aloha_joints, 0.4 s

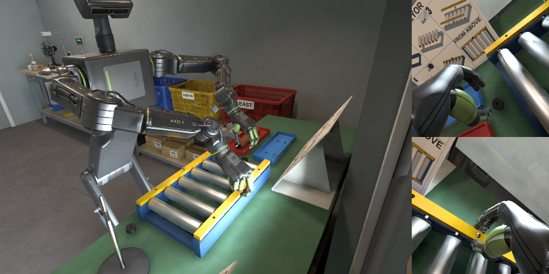R joints 85 9 -110 71 53 -56 82, 609 -1 81, 0 1 -100, 100 -1 0, 17, tips 14 28 124, 24 60 125, 6 60 125, -10 43 56, -22 42 51. L joints 77 63 -99 117 38 -58 72, 479 262 97, 1 1 -100, -100 -2 -1, 43, tips 15 -18 124, 24 -76 125, 7 -77 126, -10 -40 66, -21 -39 60. Torso joints 456. Base. Camera 916 -529 562, -57 70 -43, 79 61 -6
[1.349, 1.105, -1.726, 2.037, 0.668, -1.018, 1.259, 0.45, 0.015, -0.018, 0.124, 0.024, -0.076, 0.125, 0.007, -0.077, 0.126, -0.010, -0.040, 0.066, -0.021, -0.039, 0.060, 1.489, 0.162, -1.915, 1.237, 0.920, -0.981, 1.424, 0.17, 0.014, 0.028, 0.124, 0.024, 0.060, 0.125, 0.006, 0.060, 0.125, -0.010, 0.043, 0.056, -0.022, 0.042, 0.051, 0.456, 0.000, 0.000, 0.000]

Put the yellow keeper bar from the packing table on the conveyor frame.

[1.349, 1.105, -1.726, 2.038, 0.668, -1.018, 1.259, 0.45, 0.015, -0.018, 0.124, 0.024, -0.076, 0.125, 0.006, -0.076, 0.126, -0.010, -0.040, 0.065, -0.021, -0.039, 0.060, 1.476, 0.159, -1.917, 1.227, 0.908, -0.974, 1.428, 0.02, 0.017, 0.050, 0.117, 0.022, 0.050, 0.122, 0.005, 0.051, 0.121, -0.010, 0.044, 0.056, -0.021, 0.042, 0.051, 0.456, 0.000, 0.000, 0.000]
